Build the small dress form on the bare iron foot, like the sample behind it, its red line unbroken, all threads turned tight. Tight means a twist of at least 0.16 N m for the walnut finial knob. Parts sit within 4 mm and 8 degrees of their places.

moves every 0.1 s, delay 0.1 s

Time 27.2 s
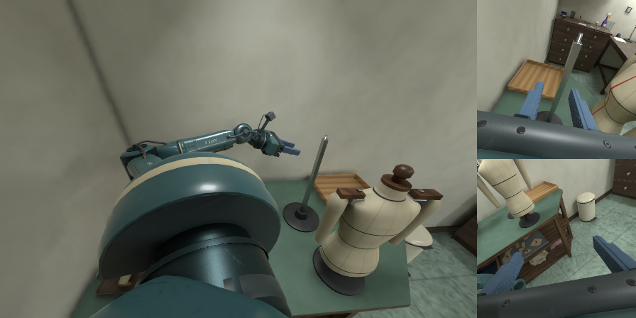C532 R595603176532542585591509461110e509610136 L552573381593534513514499401041e436562337 E572533

L482453506e511519502
L482453506e516515507
L482453506e515503511
L483453505
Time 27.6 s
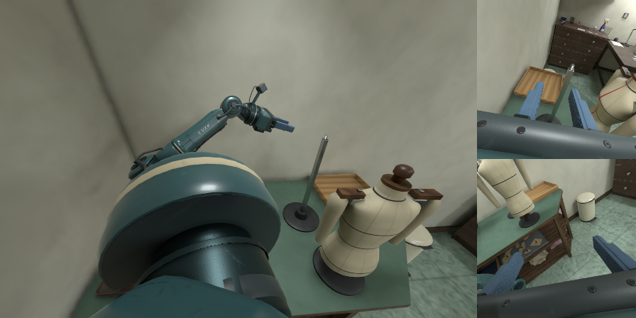C532 R595603176532542585591509461110e509610136 L544551384593534513514499401041e441570337 E572533

L483452505
L482452506
L482452506
L483453506
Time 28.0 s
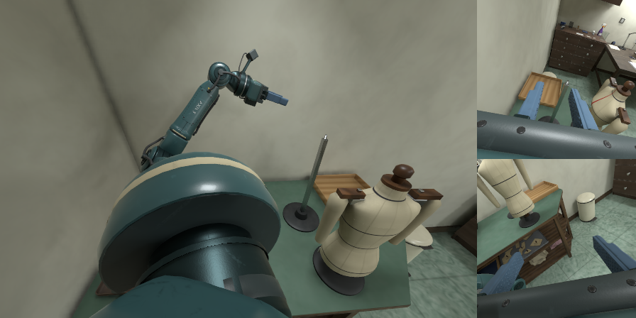C532 R595603176532542585591509461110e509610136 L536530386593534513514499401041e446565343 E572533

L484455505
L485458505
L487467504
L491477503
